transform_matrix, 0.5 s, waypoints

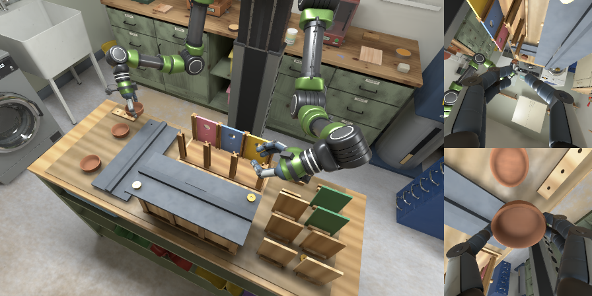R 442 -400 144, -2 7 -100, -77 -64 -3, 72, tips 0 -44 145, 12 46 146, -12 46 146. L 635 235 378, -30 -76 -58, 95 -18 -25, 21, tips 0 20 146, 12 -18 146, -12 -19 146. Base. Camera 1062 286 936, -58 -23 -78, -41 91 4
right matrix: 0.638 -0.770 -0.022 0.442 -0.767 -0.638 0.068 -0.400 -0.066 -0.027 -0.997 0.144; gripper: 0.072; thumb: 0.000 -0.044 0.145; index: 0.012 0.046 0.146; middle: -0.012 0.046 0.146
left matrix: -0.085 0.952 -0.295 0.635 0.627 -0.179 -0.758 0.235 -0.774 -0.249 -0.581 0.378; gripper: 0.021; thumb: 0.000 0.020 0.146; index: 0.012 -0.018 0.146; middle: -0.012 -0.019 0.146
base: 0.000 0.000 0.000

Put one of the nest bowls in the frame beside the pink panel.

right matrix: 0.869 -0.493 -0.031 0.442 -0.488 -0.867 0.103 -0.204 -0.078 -0.075 -0.994 0.211; gripper: 0.057; thumb: 0.000 -0.030 0.144; index: 0.012 0.037 0.146; middle: -0.012 0.031 0.145
left matrix: -0.085 0.952 -0.295 0.635 0.626 -0.179 -0.759 0.235 -0.775 -0.249 -0.581 0.378; index: 0.012 -0.019 0.146; middle: -0.012 -0.019 0.147
